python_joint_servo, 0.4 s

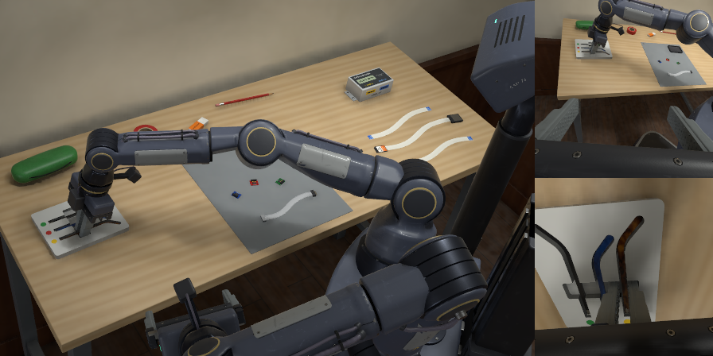R joints -11 85 30 19 -45 73 149, 722 1 17, 18 15 -97, -79 61 -5, 11. L joints 37 -5 -3 100 39 86 81, 369 315 311, 40 -73 -55, -82 -56 15, 110. Torso joints 509. Camera 171 953 1250, 12 -71 -69, -95 -28 12
right.servo_j([-0.186, 1.486, 0.520, 0.324, -0.784, 1.271, 2.603])
right.gripper.move(0.011)
left.servo_j([0.642, -0.083, -0.048, 1.747, 0.689, 1.503, 1.420])
left.gripper.move(0.110)
torso.move(0.509)

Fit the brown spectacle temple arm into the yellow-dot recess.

right.servo_j([-0.174, 1.429, 0.583, 0.391, -0.852, 1.275, 2.640])
left.servo_j([0.642, -0.083, -0.048, 1.748, 0.689, 1.503, 1.419])
